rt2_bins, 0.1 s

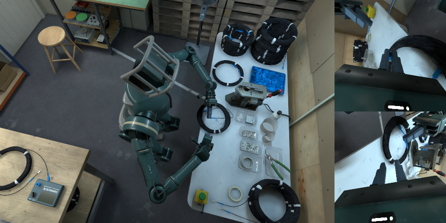R 414 -83 865, 12 74 -66, 10 65 75, 24. L 408 76 830, 17 -86 -48, -25 43 -87, 8. Base. Camera 276 -542 2053, -11 43 -90, 97 24 0

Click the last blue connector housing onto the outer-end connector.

0 128 128 128 128 128 128 200 128 128 127 133 128 125 255 128 128 128
